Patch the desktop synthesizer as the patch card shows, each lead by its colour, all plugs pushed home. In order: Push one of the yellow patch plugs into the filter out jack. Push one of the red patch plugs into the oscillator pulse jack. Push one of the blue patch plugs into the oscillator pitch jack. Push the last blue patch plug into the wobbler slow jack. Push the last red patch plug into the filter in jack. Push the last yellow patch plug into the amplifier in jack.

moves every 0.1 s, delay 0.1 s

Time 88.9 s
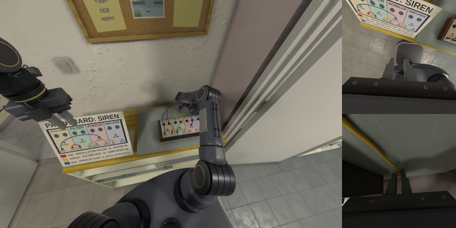C551 R562680404575566497504499600010e545592353 L414581305500600500592500538022e419533227

R500477496506506512500
R500478495506507514500
R499478494507507515500
R498478492507506515500
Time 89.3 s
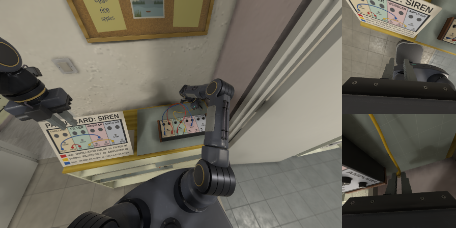C551 R562670403561579498514492599010e553580348 L414581305500600500592500538022e419533227

R499478491507506515500e526476479
R499479490507507516500
R498481487507507516500
R497483484507507515500
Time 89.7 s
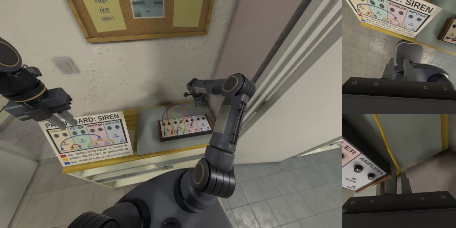C551 R561661399541591502527486595010e564569338 L414581305500600500592500538022e419533227

R497487481507507515500
R497490479507506515500
R496492478507506515500
R496493476507507515500
